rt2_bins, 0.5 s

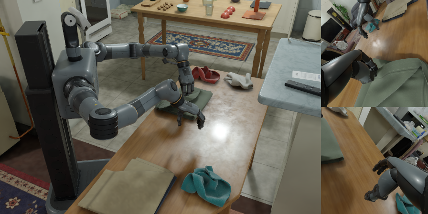R 559 -210 814, -1 0 -100, 100 -7 -1, 70, tips 17 3 124, 27 90 125, 6 90 125, -16 90 121. L 581 45 814, -1 5 -100, -21 98 5, 0, tips 17 -50 119, 25 -59 125, 6 -52 122, -13 -51 121. Base. Camera 307 -1277 1657, 9 82 -57, 99 -12 -1

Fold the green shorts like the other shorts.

0 128 128 128 128 128 128 68 128 128 128 128 128 128 128 128 128 128 128 128 112 151 145 113 126 128 255 128 128 128 128 128 128 128 128 128 128 128 128 128 128 128
